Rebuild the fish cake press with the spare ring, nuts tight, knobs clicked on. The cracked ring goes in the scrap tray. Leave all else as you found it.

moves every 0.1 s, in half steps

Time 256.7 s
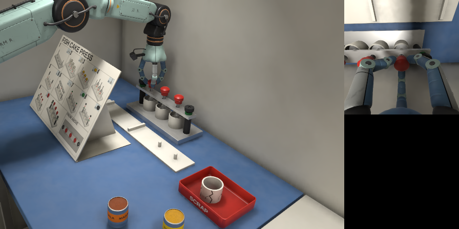C528 R493612529501600501483499599027t500478644i519510645m482510644e435541465

R501502503
hold
hold
R502504501
hold
hold
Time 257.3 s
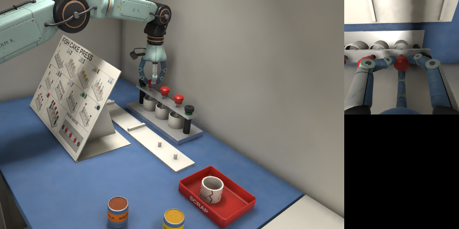C528 R493612529500600500483500599027t500478644i519510645m482510644e435541465

R500498500
R500492500
hold
hold
hold
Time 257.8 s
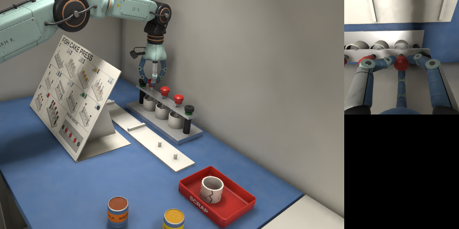C528 R493611529500600500483500599027t500478644i519510645m482510645e434540465

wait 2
Rt500513495i483491492m516491492
R502502501t500501500i499500500m501500500
Rt500498500i502501500m498501500
Rt500496500i503502500m497502500
R500494500t500489500i510506500m490505500
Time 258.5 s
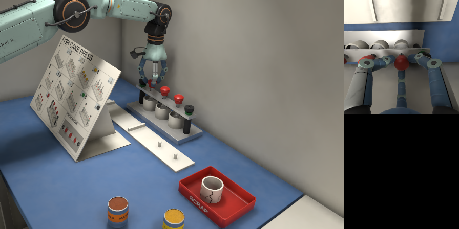C528 R493611530500600500483500599034t500474645i522512646m479512645e435541465

R498486499t500474501i523514500m478513501
R498472499t500474501i523514500m476514501
R496456494t500482501
R485442472i507505500m491505500
R474432448497500501500t500498500
